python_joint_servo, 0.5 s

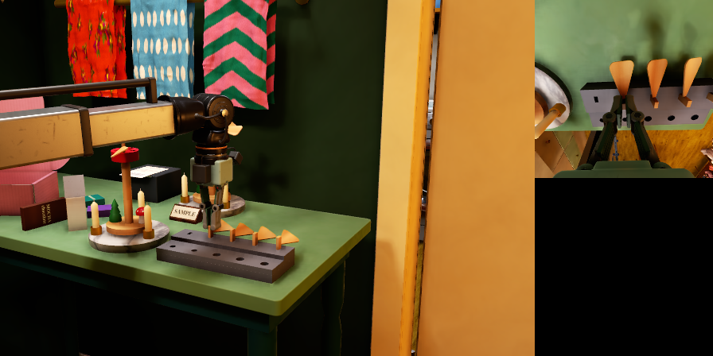R joints 21 92 147 147 -1 -93 -22, 749 -267 66, -3 0 -100, 3 -100 0, 5. Torso joints 623. Base. Camera -168 -880 426, 86 45 -24, 47 -88 0
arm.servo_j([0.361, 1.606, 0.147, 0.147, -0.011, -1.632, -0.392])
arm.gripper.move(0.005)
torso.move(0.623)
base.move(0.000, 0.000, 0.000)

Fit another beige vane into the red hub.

arm.servo_j([0.340, 1.731, 0.149, 0.149, -0.011, -1.756, -0.371])
arm.gripper.move(0.000)
